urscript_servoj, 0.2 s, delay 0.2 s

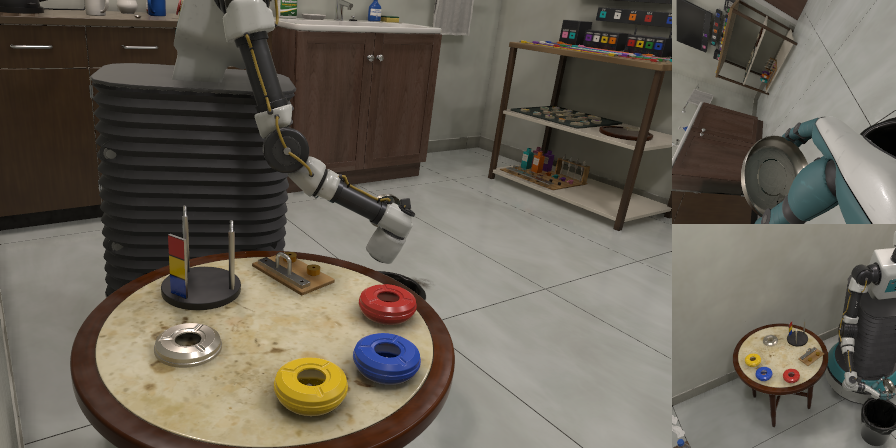R joints 26 12 53 103 -75 -4, 461 -81 484, -22 97 11, 91 24 -35, 92, tips 15 -8 124, 23 100 126, 6 99 126, -10 42 56, -22 42 51. Torso joints 138. Base. Camera 33 -1468 1030, 19 90 -38, 98 -18 6
servoj([0.4609, 0.2176, 0.9319, 1.7940, -1.3020, -0.0731])
rq_move(10)
set_thumb([0.015, -0.008, 0.124])
set_index([0.023, 0.100, 0.126])
set_middle([0.006, 0.099, 0.126])
set_ring([-0.010, 0.042, 0.056])
set_little([-0.022, 0.042, 0.051])
set_torso([0.138])
set_base([0.000, 0.000, 0.0000])

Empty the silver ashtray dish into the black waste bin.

servoj([0.4823, 0.2053, 0.6931, 2.0951, -1.3180, 0.0541])
rq_move(49)
set_thumb([0.016, 0.012, 0.127])
set_index([0.023, 0.090, 0.128])
set_middle([0.006, 0.087, 0.126])
set_ring([-0.010, 0.043, 0.056])
set_little([-0.021, 0.041, 0.051])
